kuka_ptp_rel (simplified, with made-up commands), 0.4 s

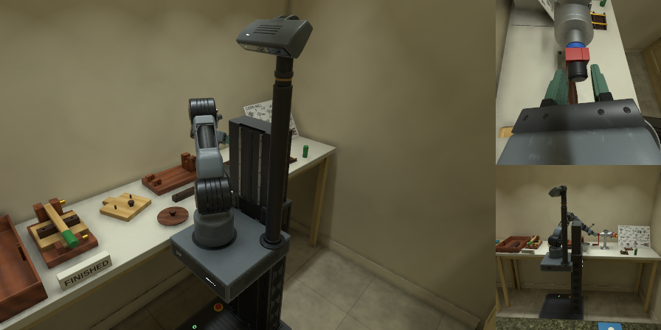R joints 122 39 88 -79 55 100, -380 -411 182, -87 13 -47, 0 96 27, 40. Torso joints 512. Base. Camera 574 642 745, -65 -62 -44, -69 72 2

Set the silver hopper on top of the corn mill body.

PTP_REL {A1 -5.03, A2 -5.65, A3 9.31, A4 -0.12, A5 0.45, A6 2.31}
